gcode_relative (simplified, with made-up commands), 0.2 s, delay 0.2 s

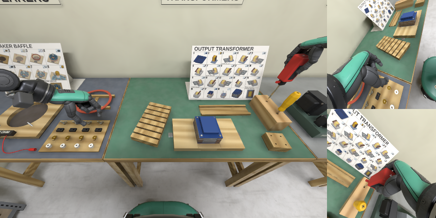R 587 -540 263, 0 0 -100, 100 8 0, 36, tips 14 22 124, 20 72 126, 3 74 125, -12 66 122, -28 67 109. L 402 264 165, -12 -11 -99, -71 70 1, 26, tips 15 -18 125, 15 -75 126, 6 -43 74, -10 -40 66, -22 -39 60. Base. Head 0 42. Camera 122 -1 515, 68 0 -73, 0 -100 0

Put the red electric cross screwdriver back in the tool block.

T1 G91 G1 X0.4 Y-1.1 Z-0.7 A0.0 B0.0 C0.0 S21.0
T2 G91 G1 X0.0 Y0.0 Z0.0 A0.0 B0.0 C0.0 S25.8
